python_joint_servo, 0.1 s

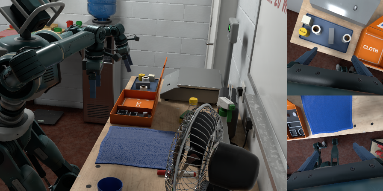R joints 135 55 -107 117 -58 97 -120, 352 -225 1122, 0 0 -100, 0 -100 0, 110. L joints 86 82 -73 112 84 -85 30, 447 400 1019, 34 0 -94, -1 -100 0, 110. Torso joints 374. Base. Camera 540 -1476 1612, -1 93 -38, 100 2 4
right.servo_j([2.359, 0.967, -1.863, 2.048, -1.018, 1.701, -2.089])
right.gripper.move(0.110)
left.servo_j([1.507, 1.428, -1.283, 1.958, 1.472, -1.482, 0.515])
left.gripper.move(0.110)
torso.move(0.374)
base.move(0.000, 0.000, 0.000)

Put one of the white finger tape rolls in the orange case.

right.servo_j([2.359, 0.965, -1.863, 2.048, -1.017, 1.701, -2.088])
left.servo_j([1.507, 1.430, -1.283, 1.959, 1.473, -1.480, 0.514])
base.move(0.006, -0.028, -0.046)
